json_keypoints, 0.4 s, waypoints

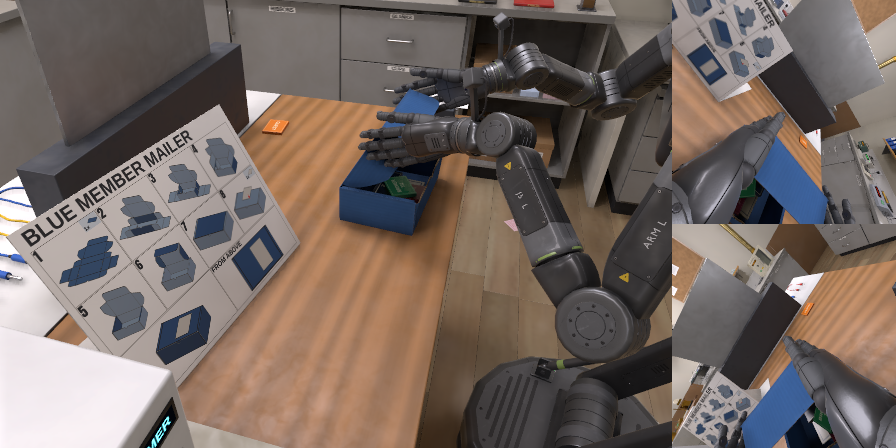R 482 8 222, 33 94 -11, 87 -35 -36, 30, tips 56 104 75, 27 144 97, 4 155 101, -18 147 94, -40 122 86. L 467 101 221, 57 -81 -12, -74 -57 36, 30, tips 56 -104 75, 27 -143 97, 5 -154 101, -18 -147 95, -40 -122 86. Base. Camera 142 959 637, 40 -70 -59, -87 -49 0
{"right": {"points": [442.6, -105.0, 235.1, 460.4, 16.2, 231.3, 504.0, -1.2, 213.2], "thumb": [56.0, 103.7, 74.5], "index": [27.1, 143.6, 97.0], "middle": [4.4, 154.6, 100.7], "ring": [-17.6, 147.4, 94.3], "little": [-39.8, 121.7, 86.2]}, "left": {"points": [399.2, 199.0, 235.4, 448.9, 87.1, 230.3, 485.9, 115.5, 212.2], "thumb": [55.8, -103.7, 74.7], "index": [26.9, -143.4, 97.4], "middle": [5.0, -154.1, 101.3], "ring": [-17.6, -147.4, 94.7], "little": [-40.3, -122.0, 85.8]}, "base": [0.0, 0.0, 0.000]}

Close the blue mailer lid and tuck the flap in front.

{"right": {"points": [410.6, -107.3, 183.2, 425.5, 14.0, 190.7, 471.7, -1.2, 183.4], "thumb": [56.1, 104.1, 74.8], "middle": [3.6, 152.1, 103.7], "ring": [-18.6, 137.4, 105.3], "little": [-39.7, 122.0, 86.0]}, "left": {"points": [366.9, 190.6, 184.9, 414.8, 78.1, 190.1, 454.2, 104.9, 182.9], "thumb": [55.1, -104.1, 74.9], "index": [26.8, -143.3, 96.9], "middle": [4.3, -151.6, 104.5], "ring": [-17.7, -138.6, 103.5], "little": [-40.4, -123.1, 84.2]}, "base": [0.1, 0.2, 0.000]}
